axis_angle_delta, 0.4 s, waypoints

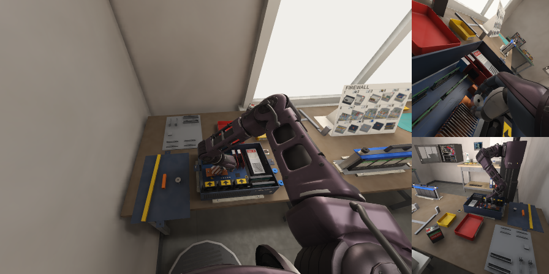R 445 -182 58, 0 0 -100, -2 -100 0, 19, tips 12 23 104, 20 55 105, 4 54 104, -9 36 47, -18 35 43. Base. Head -12 48. Camera 128 -18 658, 65 -14 -74, -21 -98 0

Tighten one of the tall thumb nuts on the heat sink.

position: 0.1 -0.1 0.0; rotation: 0.00 0.01 1.00 48.5; gripper: 2.8; thumb: 0.0 -0.5 0.0; index: 0.0 0.3 0.0; middle: 0.0 0.4 0.0; ring: 0.0 -0.1 0.0; little: 0.0 0.0 0.0
base: 0.0 0.0 0.0
